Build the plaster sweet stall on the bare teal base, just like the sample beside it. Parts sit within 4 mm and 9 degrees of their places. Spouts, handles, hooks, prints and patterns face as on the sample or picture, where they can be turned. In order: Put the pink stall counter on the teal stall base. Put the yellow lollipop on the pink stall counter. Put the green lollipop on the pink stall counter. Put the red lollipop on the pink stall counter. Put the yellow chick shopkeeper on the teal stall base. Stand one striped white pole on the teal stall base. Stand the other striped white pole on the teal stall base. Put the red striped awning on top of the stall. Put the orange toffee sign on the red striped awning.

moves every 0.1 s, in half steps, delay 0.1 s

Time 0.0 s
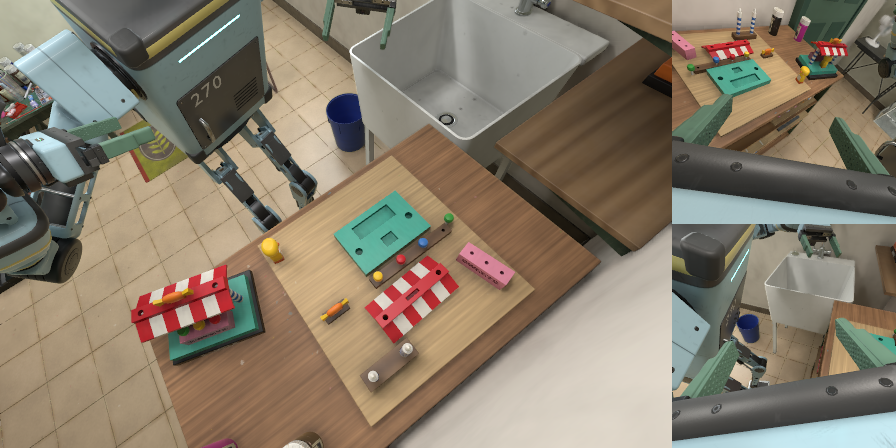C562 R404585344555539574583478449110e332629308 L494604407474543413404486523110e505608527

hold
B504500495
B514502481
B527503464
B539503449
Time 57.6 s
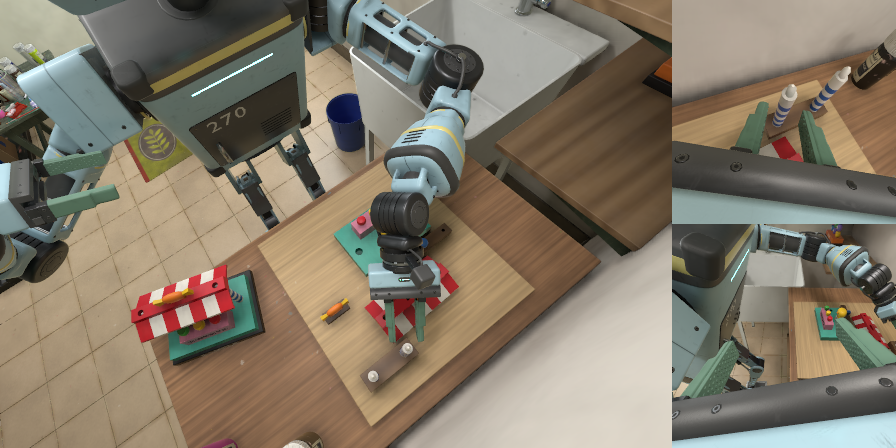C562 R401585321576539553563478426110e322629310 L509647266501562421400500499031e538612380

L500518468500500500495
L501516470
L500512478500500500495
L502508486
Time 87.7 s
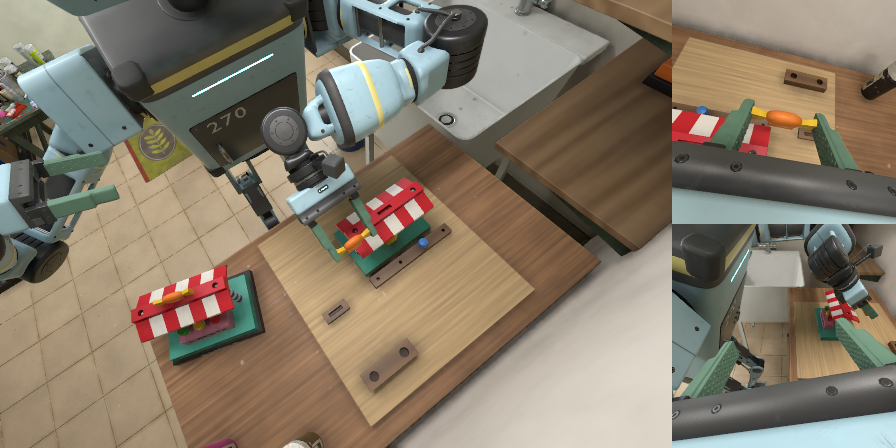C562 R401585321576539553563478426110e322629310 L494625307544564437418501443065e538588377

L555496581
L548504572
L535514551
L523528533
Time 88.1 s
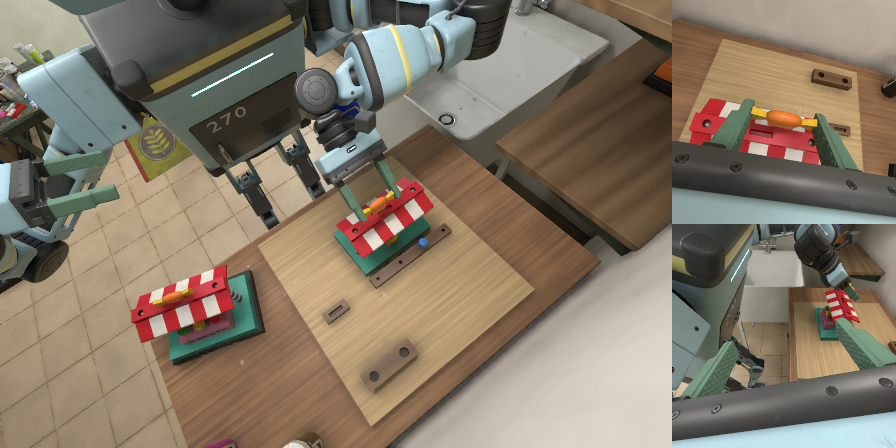C562 R401585321576539553563478426110e322629310 L504625322544564437418501443065e549589392

L511530515
L505524504500498500500
L502514501
L500506500
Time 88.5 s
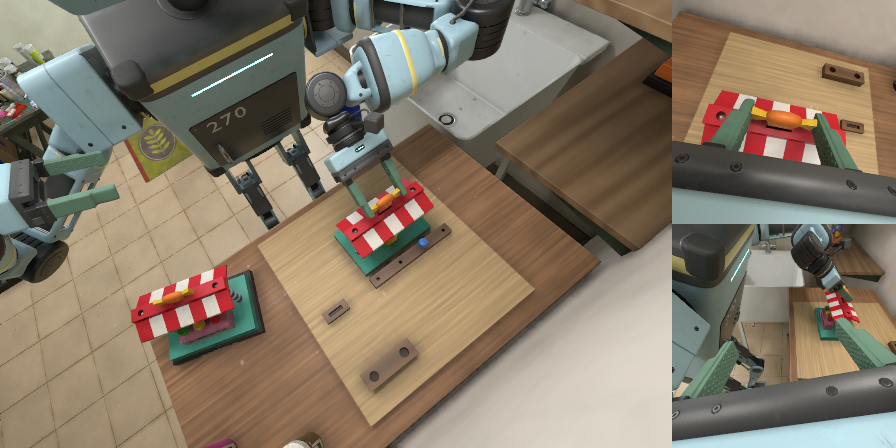C562 R401585321576539553563478426110e322629310 L506630324545564438418501442065e550592394

hold
hold
L500504500
L501510498
L501510498498500499500
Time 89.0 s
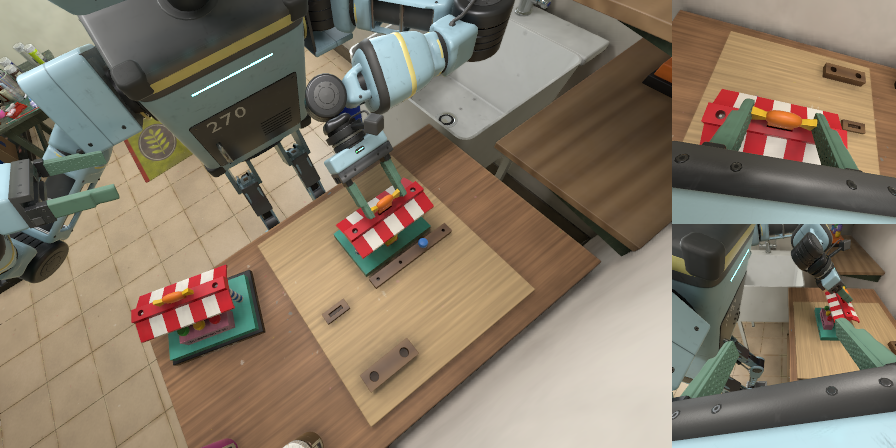C562 R401585321576539553563478426110e322629310 L506631325545564438419501442065e550592393

L500508500
L499510502
L500510500
L500510500
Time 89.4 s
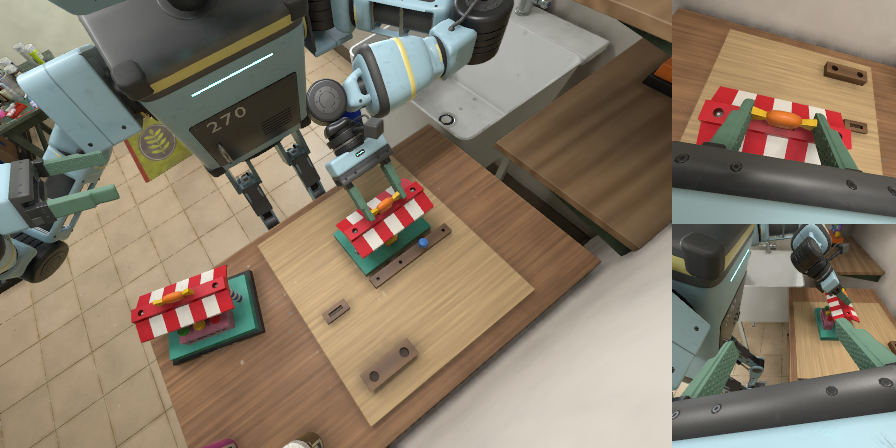C562 R401585321576539553563478426110e322629310 L506633325545564437419500442065e550594393

L500510500e500498500
hold
hold
hold
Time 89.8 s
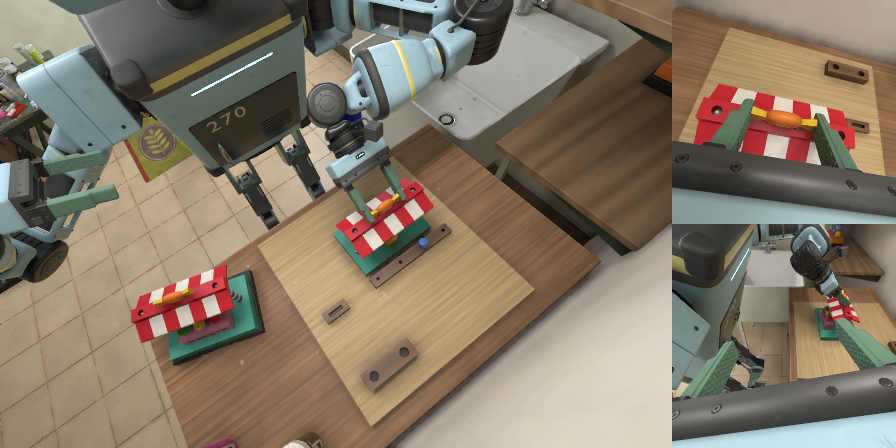C562 R401585321576539553563478426110e322629310 L506634324545563437419500442065e550594393

hold
L500504500501500503519
hold
hold
hold
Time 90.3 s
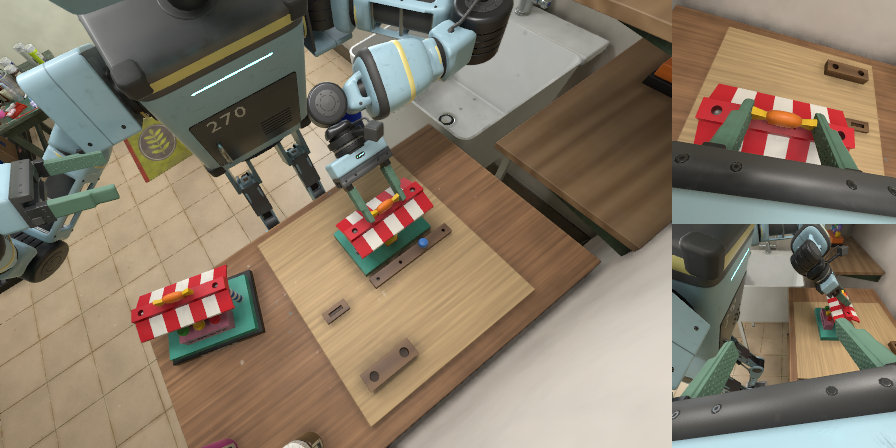C562 R401585321576539553563478426110e322629310 L506634324545564437418500442065e550594393

hold
hold
hold
hold
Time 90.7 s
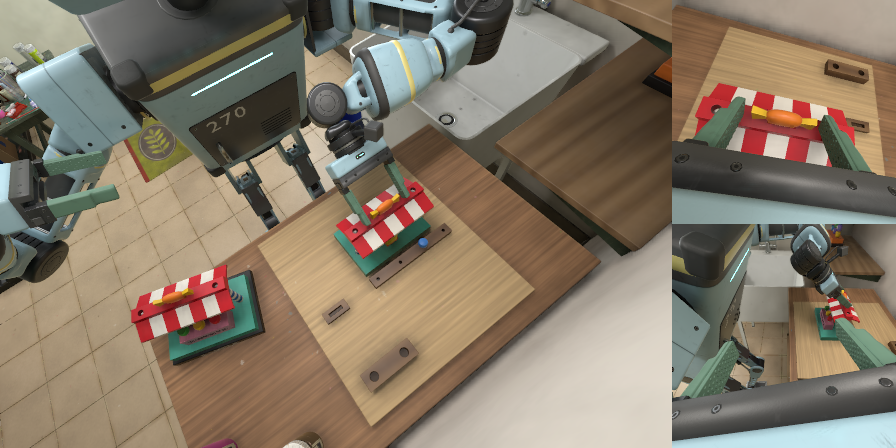C562 R401585321576539553563478426110e322629310 L506634324545564437418500442084e550594393

hold
hold
hold
hold
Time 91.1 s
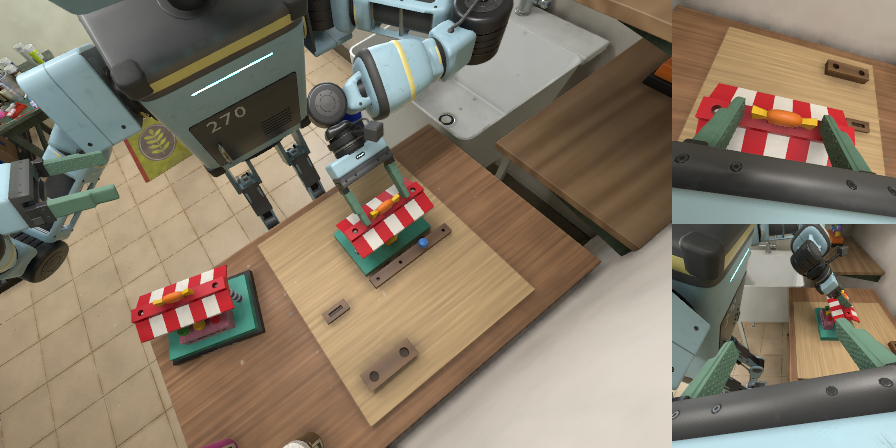C562 R401585321576539553563478426110e322629310 L506634324545564437418500442084e550594393

hold
hold
hold
hold
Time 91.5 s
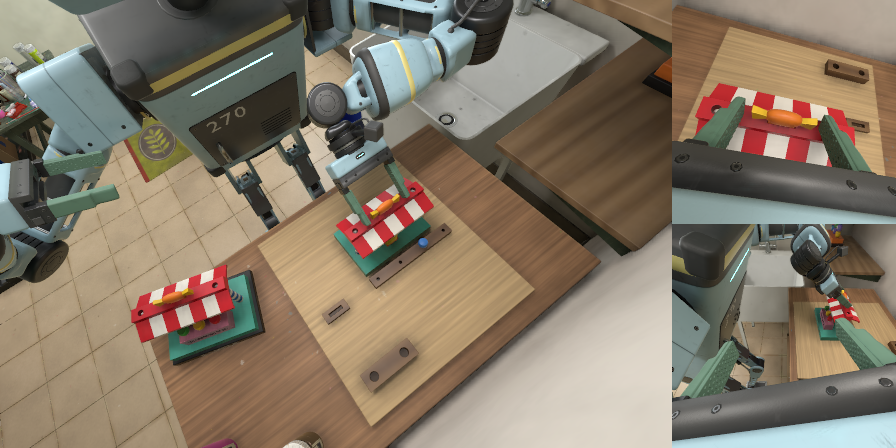C562 R401585321576539553563478426110e322629310 L506634324545564437418500442084e550594393

hold
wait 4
L500496500
L500486500
L500468500
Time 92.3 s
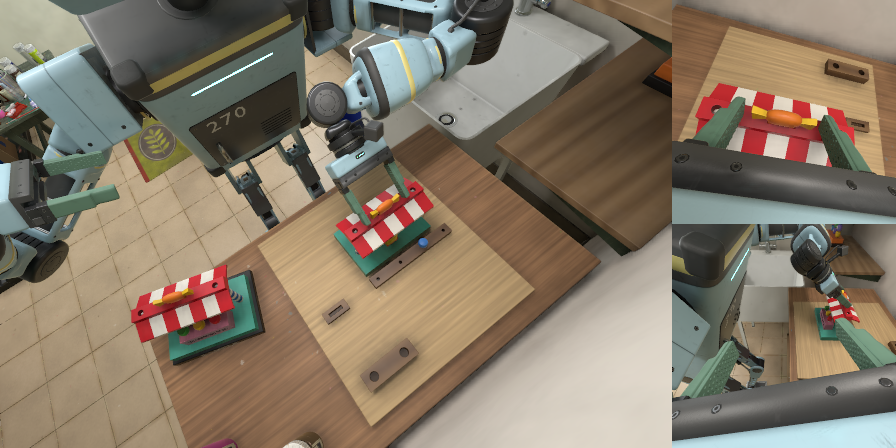C562 R401585321576539553563478426110e322629310 L506633324545564437418500442084e550593393

L496454505
L486444518
L476444531e493448495
L475452535e492432499
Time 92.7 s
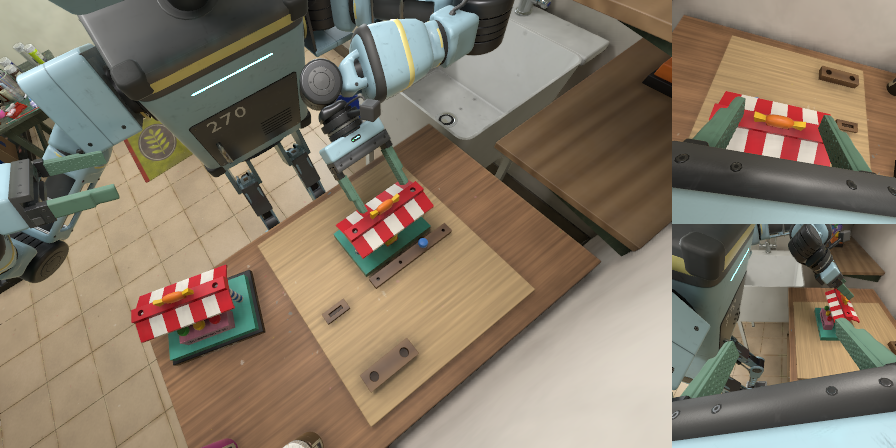C562 R401585321576539553563478426110e322629310 L503622328544564437418500442084e550586393

L478462532500500500526e487440499
L484474524e489456500
L490488513e493468501
L496492505
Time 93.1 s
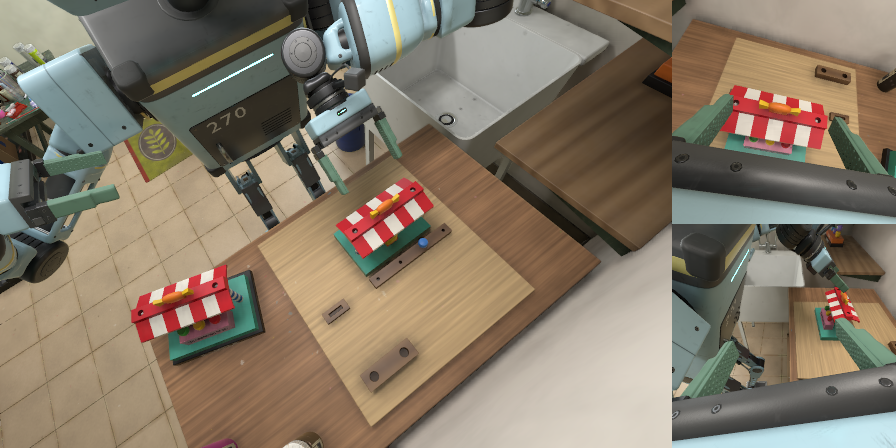C562 R401585321576539553563478426110e322629310 L500616333544564437418500442110e548577393

L499498502
hold
hold
L501490498e498488504
L501478498e496470509
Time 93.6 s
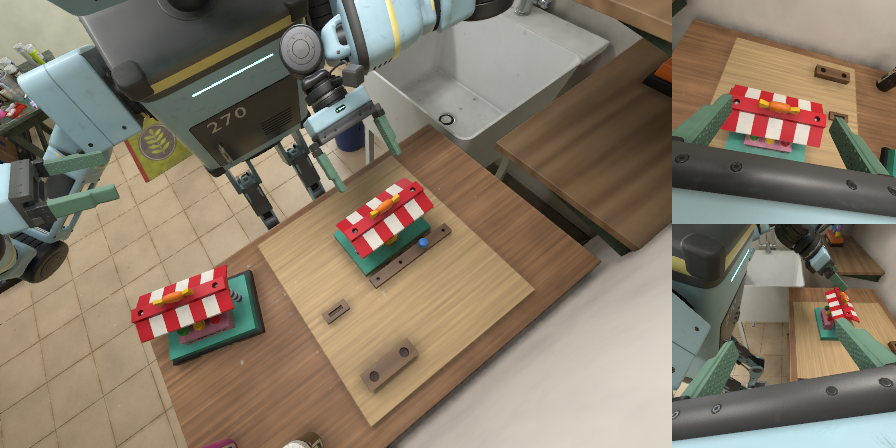C562 R401585321576539553563478426110e322629310 L499615333544564437418500442110e547574394

L503462499e495454517
L503454497e498462516
L503458497e495476513
L503472499
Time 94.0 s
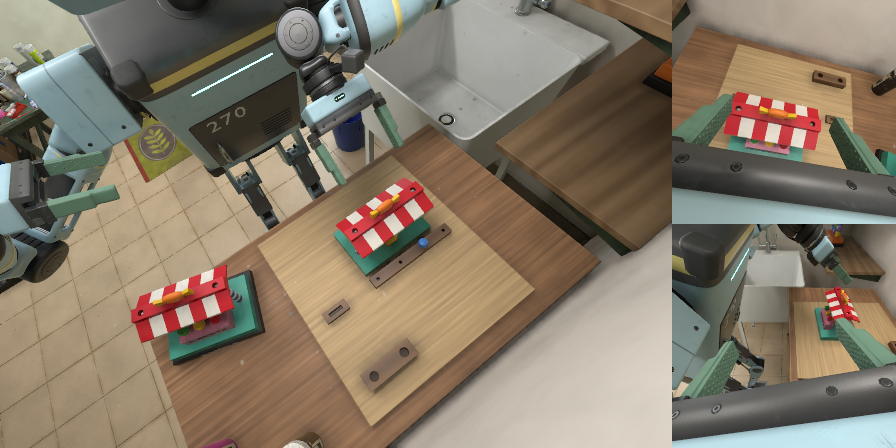C562 R401585321576539553563478426110e322629310 L500607333544564437419500442110e547566397

L500486500
hold
hold
hold
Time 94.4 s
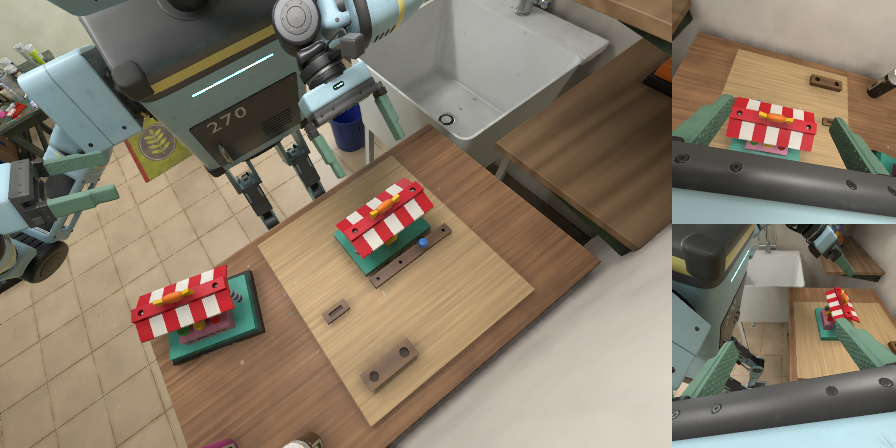C562 R401585321576539553563478426110e322629310 L500604333544564437419500442110e547565398

hold
hold
hold
hold
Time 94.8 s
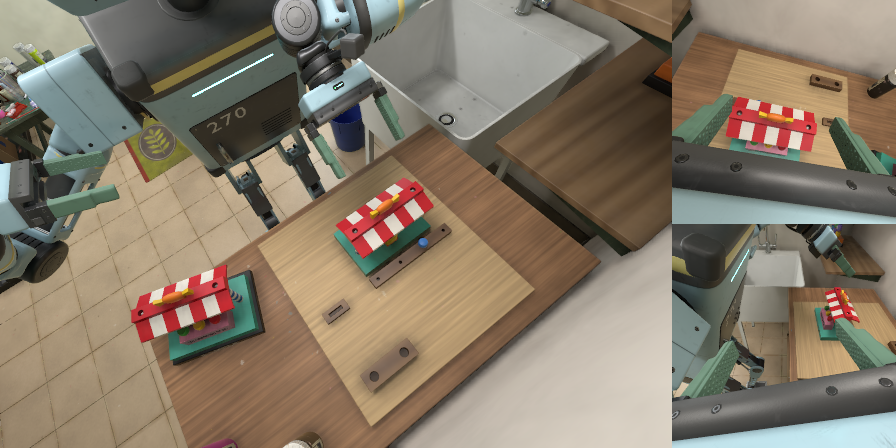C562 R401585321576539553563478426110e322629310 L500604333544564437419500442110e547565398

hold
hold
hold
hold
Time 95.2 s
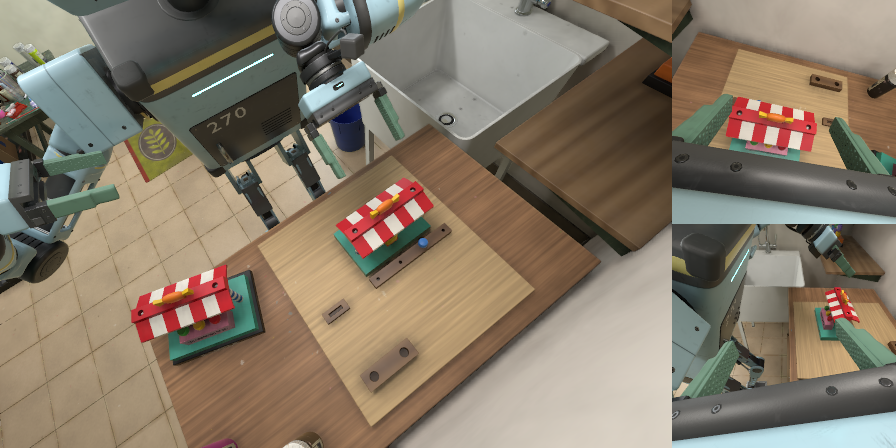C562 R401585321576539553563478426110e322629310 L500604333544564437419500442110e547565398

done
